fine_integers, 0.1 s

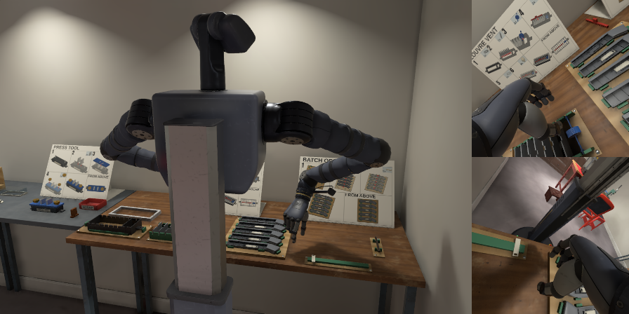R 327 -229 71, 1 1 -100, -93 37 0, 36, tips 15 11 125, 15 81 125, 6 43 74, -10 40 66, -21 39 59. L 380 149 123, 0 0 -100, -100 4 0, 44, tips 15 -18 124, 21 -76 125, 4 -76 125, -13 -77 122, -28 -79 109. Base. Camera -929 -317 705, 94 24 -25, 25 -97 -2
32707,-22902,7060,-17517,25977,17,3582,1478,1142,12471,1503,8135,12535,617,4311,7375,-998,3997,6594,-2119,3945,5915,38000,14938,12348,-21742,22640,-57,4380,1532,-1753,12415,2126,-7629,12535,375,-7638,12547,-1276,-7671,12180,-2793,-7926,10935,0,0,0

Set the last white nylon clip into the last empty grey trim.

28920,-27124,6449,-21224,23169,54,3570,1485,1137,12471,1505,8152,12536,619,4317,7308,-1004,3987,6592,-2171,3946,5907,38003,14985,12359,-21743,22636,-57,4420,1535,-1763,12416,2123,-7635,12532,373,-7629,12549,-1272,-7733,12174,-2788,-7945,10933,-8,-8,-5
